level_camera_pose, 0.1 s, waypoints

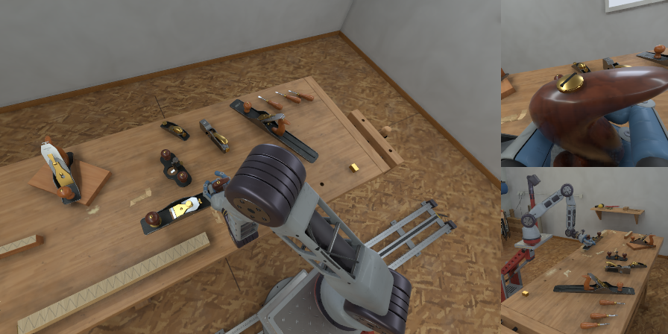R -60 787 366, -46 28 84, 89 14 44, 0, tips 18 29 95, 18 21 147, -18 -8 114, -18 -15 147. Base. Camera 948, 10 87 48, 99 -11 0
R485697341454528584589514544000t500500500i500500500m500500500r500500500 B500500500

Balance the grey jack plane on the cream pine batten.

R470696327449532580586524545000t500505491i500497500m500488490
